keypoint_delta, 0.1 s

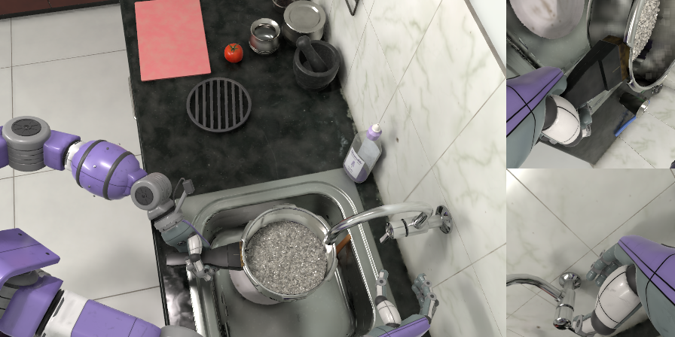R 298 873 208, 11 24 97, 99 5 -12, 52, tips 15 13 124, 21 80 125, 4 80 125, -12 81 122. L -55 1035 243, 35 -15 -92, -42 -91 -1, 0, tips 12 -60 110, 21 -46 95, 6 -39 63, -8 -33 61. Camera 1180, 3 90 44, 100 -4 0

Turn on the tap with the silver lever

R509550524494491502503495501t500500500i500500500m500500500r500500500 L501497500494497499500504500t508476480i498513492m501503495r498494501
